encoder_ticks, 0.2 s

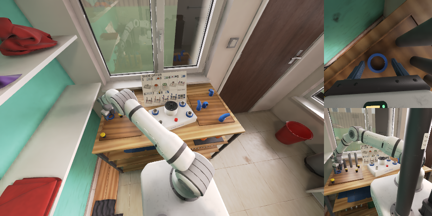R joints -37 69 58 6 40 -20, 656 464 29, 14 18 -97, 80 -60 0, 79. Torso joints 521. Base. Head -12 49. Camera 1 135 790, 64 -13 -75, -20 -98 0
1629,2833,2709,2111,2503,1823,79,521,0,0,2048,1917,2603

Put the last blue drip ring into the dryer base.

1629,2836,2708,2111,2501,1823,79,521,0,0,2048,1917,2603
